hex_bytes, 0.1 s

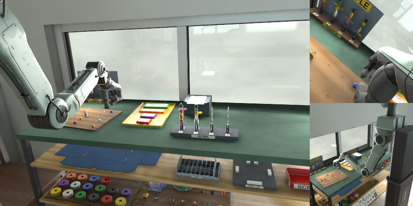R -245 428 1227, 2 100 5, 28 -6 96, 6, tips 22 38 129, 24 74 130, 8 52 89, -14 49 79. Base. Camera 466, -2 32 95, 100 6 0

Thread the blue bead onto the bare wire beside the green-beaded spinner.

7FF7FD84E800800800F23800800800800800800800800800800800800800800800
